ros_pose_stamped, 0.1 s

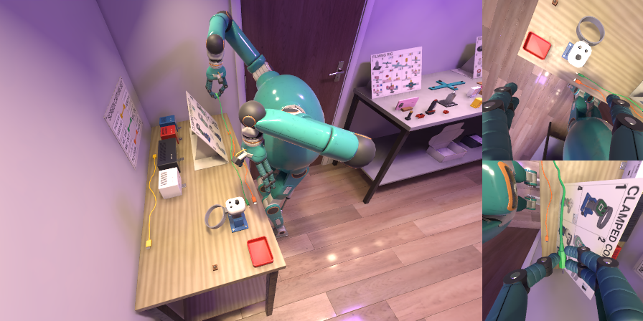R 307 -63 354, 10 -18 -98, 97 24 6, 5, tips 0 -12 145, 12 10 146, -12 10 146. L 225 439 295, 0 0 -100, 53 -85 0, 126, tips 0 75 145, 12 -74 147, -12 -74 147. Base. Camera 309 925 837, -7 -72 -69, -99 15 -7
right_pose: {position: {x: 0.3071, y: -0.0630, z: 0.3544}, orientation: {x: 0.617, y: 0.780, z: -0.040, w: 0.096}}
right_gripper: {position: 0.0055}
right_thumb: {thumb_x: 0.0000, thumb_y: -0.0121, thumb_z: 0.1452}
right_index: {index_x: 0.0115, index_y: 0.0105, index_z: 0.1464}
right_middle: {middle_x: -0.0115, middle_y: 0.0105, middle_z: 0.1461}
left_pose: {position: {x: 0.2248, y: 0.4392, z: 0.2950}, orientation: {x: 0.961, y: 0.275, z: -0.001, w: 0.001}}
left_gripper: {position: 0.1261}
left_thumb: {thumb_x: 0.0000, thumb_y: 0.0751, thumb_z: 0.1454}
left_index: {index_x: 0.0115, index_y: -0.0740, index_z: 0.1466}
left_middle: {middle_x: -0.0115, middle_y: -0.0740, middle_z: 0.1466}
base: {forward: 0.0000, left: 0.0000, turn_left: 0.000}

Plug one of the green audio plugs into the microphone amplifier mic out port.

right_pose: {position: {x: 0.3222, y: -0.0314, z: 0.3815}, orientation: {x: 0.574, y: 0.808, z: -0.035, w: 0.124}}
right_gripper: {position: 0.0000}
right_thumb: {thumb_x: 0.0000, thumb_y: 0.0001, thumb_z: 0.1401}
right_index: {index_x: 0.0115, index_y: 0.0006, index_z: 0.1424}
right_middle: {middle_x: -0.0115, middle_y: 0.0023, middle_z: 0.1428}
left_pose: {position: {x: 0.2249, y: 0.4396, z: 0.2948}, orientation: {x: 0.961, y: 0.276, z: -0.001, w: 0.001}}
base: {forward: -0.0002, left: 0.0003, turn_left: 0.000}
